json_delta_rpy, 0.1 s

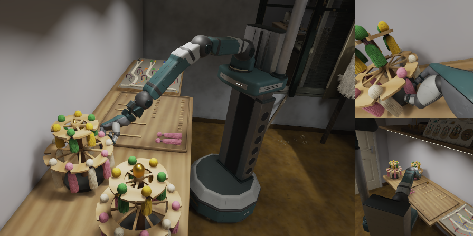R 884 164 88, 48 67 -57, 72 -67 -18, 10, tips 16 29 124, 15 63 125, 7 45 62. Base. Camera 1049 901 658, -47 -72 -51, -85 52 6

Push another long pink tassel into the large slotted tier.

{"arm": {"position": {"x": -1.4, "y": 6.2, "z": -0.3}, "rotation": {"roll": 1.3, "pitch": 0.2, "yaw": -0.3}, "grip": 0.00}}
